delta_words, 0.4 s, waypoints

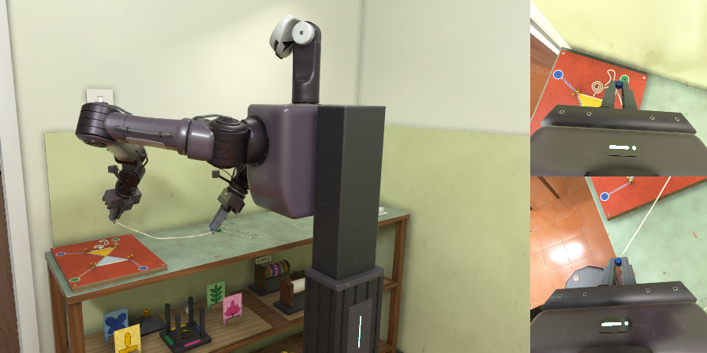R -156 406 1259, -52 83 -18, -31 0 95, 11. L -509 407 1360, -45 79 41, 67 0 74, 12. Base. Camera 525, 0 19 98, 100 -2 0

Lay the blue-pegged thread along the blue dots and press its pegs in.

R left 1 close 11 L right 0 close 12 B524596499
